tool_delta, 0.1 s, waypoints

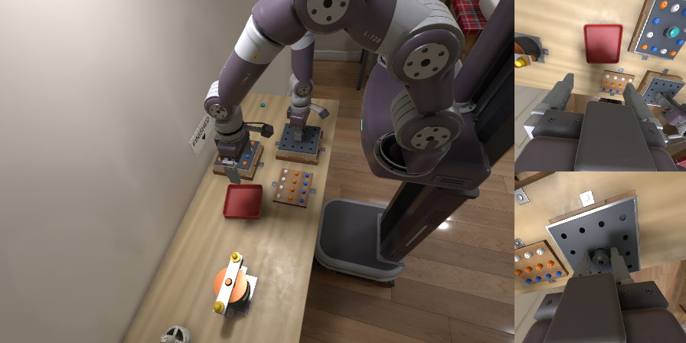R 77 720 693, -1 100 0, 38 0 92, 38. L -115 556 434, 0 100 0, 28 0 96, 94. Base. Camera 800, -10 80 59, 99 12 0

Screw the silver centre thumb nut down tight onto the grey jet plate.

R500499499500500417500 L500500500500500500500 B500500500
